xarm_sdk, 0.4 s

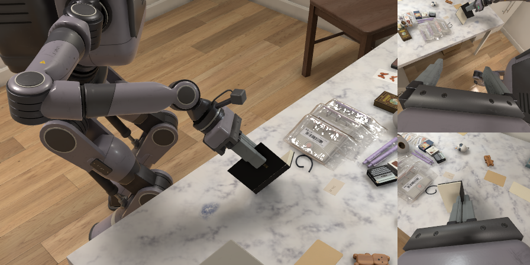R 451 -527 111, 73 -19 -66, -12 -98 15, 5. L 391 25 308, 6 -74 -67, -99 -10 2, 94. Camera 398 -1322 839, -7 77 -63, 100 4 -5
right.set_servo_cartesian([451.4, -527.2, 111.1, 167.0, -47.4, 2.5])
right.set_gripper_position(45)
left.set_servo_cartesian([390.8, 24.6, 307.9, 178.1, -48.0, -82.8])
left.set_gripper_position(850)

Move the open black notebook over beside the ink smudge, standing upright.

right.set_servo_cartesian([434.4, -562.8, 113.9, 155.9, -58.4, 22.9])
right.set_gripper_position(0)
left.set_servo_cartesian([390.9, 24.6, 307.9, 178.1, -48.0, -82.7])
